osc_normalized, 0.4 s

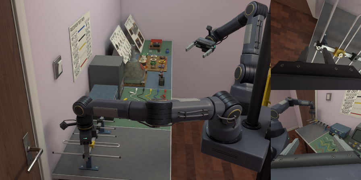R 384 -280 358, 24 93 -28, 97 -23 7, 110. L 533 545 126, 0 -1 -100, 64 -76 1, 44. Base. Camera -204 1353 958, 47 -76 -45, -85 -52 1

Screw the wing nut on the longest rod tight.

[0.002, -0.001, -0.001, 0.000, 0.000, 0.000, -1.00, 0.053, -0.024, -0.039, 0.000, 0.000, 0.000, 0.32, 0.000, 0.000, 0.000]
